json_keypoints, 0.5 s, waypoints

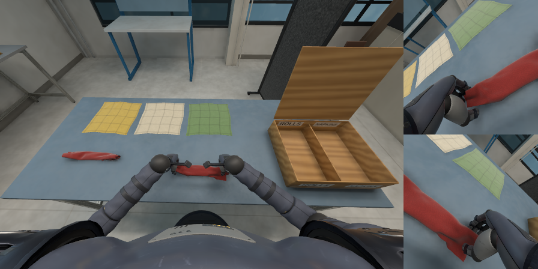R 386 -107 29, -20 0 -98, 98 -1 -20, 30, tips 15 24 124, 21 69 126, 4 69 125, -12 70 121, -28 71 109. L 389 139 29, -21 0 -98, -98 1 21, 27, tips 15 -26 124, 21 -68 125, 4 -68 125, -12 -67 121, -28 -68 110. Base. Head 0 54. Camera 123 0 715, 58 0 -81, 0 -100 0
{"right": {"points": [410.8, -107.1, 146.3, 361.8, -106.4, 33.9, 411.0, -106.9, 23.7], "thumb": [14.8, 24.1, 124.2], "index": [21.0, 69.4, 125.5], "middle": [4.1, 69.3, 125.2], "ring": [-12.3, 69.6, 121.4], "little": [-27.9, 70.8, 109.4]}, "left": {"points": [414.1, 138.9, 146.1, 366.3, 139.1, 33.6, 412.6, 138.5, 23.8], "thumb": [15.1, -25.7, 124.5], "index": [21.0, -68.0, 125.4], "middle": [4.3, -67.9, 125.2], "ring": [-12.4, -67.0, 121.4], "little": [-27.9, -68.5, 109.8]}, "base": [0.0, 0.0, 0.000], "head": [0.000, 0.948]}

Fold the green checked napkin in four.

{"right": {"points": [411.9, -108.7, 191.2, 364.6, -107.9, 75.3, 435.5, -108.6, 68.2], "thumb": [14.9, 13.5, 124.3], "index": [21.0, 79.9, 125.6], "middle": [4.1, 80.1, 125.3], "ring": [-12.3, 80.3, 121.5], "little": [-27.9, 82.1, 109.5]}, "left": {"points": [414.2, 138.5, 190.5, 366.9, 138.8, 74.6, 437.5, 137.9, 67.5], "thumb": [15.0, -13.8, 124.4], "index": [21.1, -80.1, 125.5], "middle": [4.3, -79.6, 125.3], "ring": [-12.6, -80.6, 121.7], "little": [-27.6, -81.8, 109.5]}, "base": [0.1, 0.0, -0.001], "head": [-0.002, 0.948]}
